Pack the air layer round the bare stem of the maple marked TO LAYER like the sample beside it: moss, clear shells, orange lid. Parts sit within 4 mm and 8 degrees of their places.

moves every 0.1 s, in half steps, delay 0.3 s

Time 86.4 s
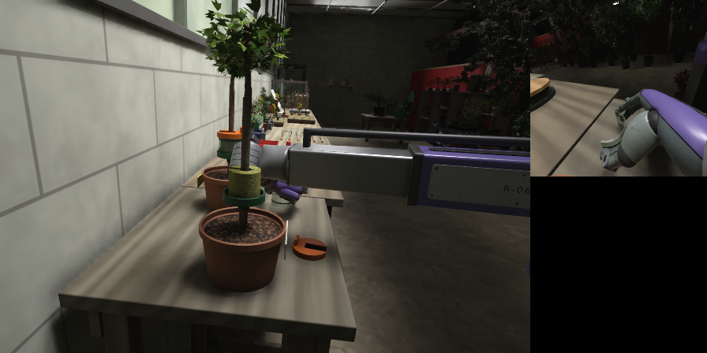C516 R518571455496568573600500506061t515507622i523586623m506580623r491532578l482532570e517538406

R503490501t500504500i500499500m500498499
R503482501t500509500i500497500m500496499r500499497l501500499
R501478502t501514499i500495500m500494499r500499496l501499496
R501476502i499493500m500494499r500499496l502499496
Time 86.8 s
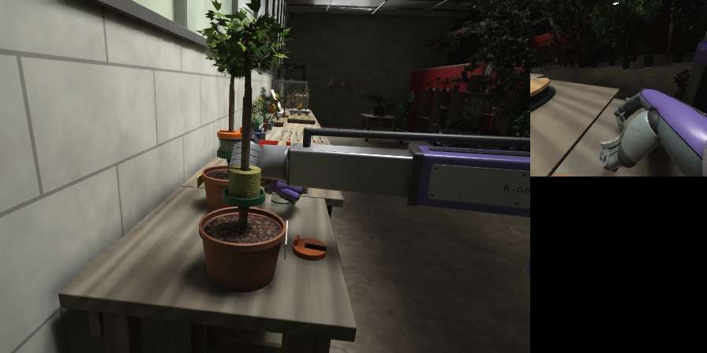C516 R518571455496568573600500506059t515506622i523581623m506580623r491532578l482532570e517538406

R503484501t501513499i499490500m500492499r500499496l502499496
Ri499489499r500499496l502500496
Rr500499496l501499496
Rt501513498r500499496l501499496
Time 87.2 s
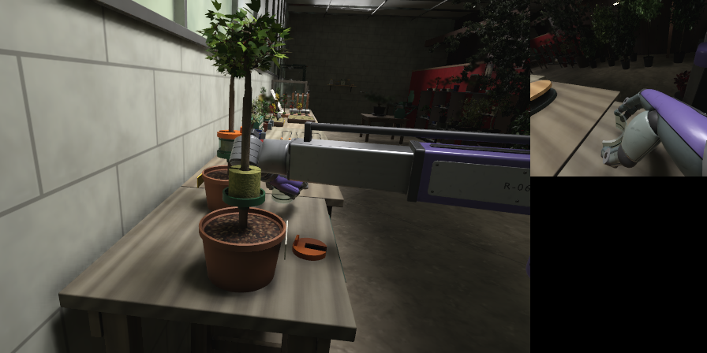C516 R518567455496568573600500506054t515510622i524582623m506578623r491531575l482531567e517535406

Rr500499496l500499496
R502498499500496500500
R503496494498490501500r500499496
R505492488497482499500i499490500r500499496l500501498
